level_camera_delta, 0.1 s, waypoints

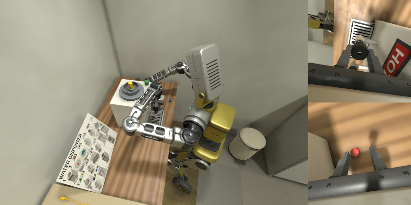R -164 1011 980, -52 84 16, 28 -1 96, 47. L 1 835 660, -1 100 -1, -98 0 19, 38. Base. Camera 1066, -1 76 65, 100 1 0

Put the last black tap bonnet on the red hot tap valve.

R485508490498490497500 L500501501500500500490 B500500500
